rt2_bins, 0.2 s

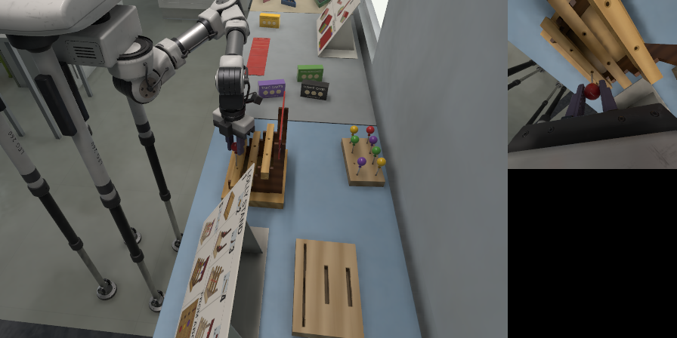R 538 -73 163, 1 0 -100, 90 -44 1, 25. Base. Camera 733 -815 856, -13 69 -71, 98 18 -1

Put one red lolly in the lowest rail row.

0 129 129 126 128 127 128 254 128 128 128
